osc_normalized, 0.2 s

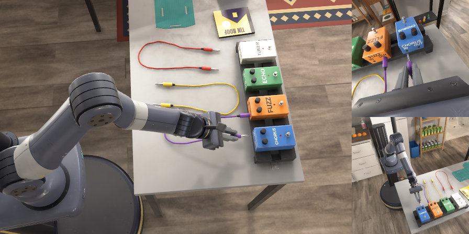R 679 45 63, 77 -10 -63, -13 -99 0, 12. Base. Camera 447 -308 1162, 5 38 -92, 98 -18 -2

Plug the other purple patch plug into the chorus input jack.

[0.011, 0.003, 0.003, 0.000, 0.000, 0.000, 0.99, 0.000, 0.000, 0.000]
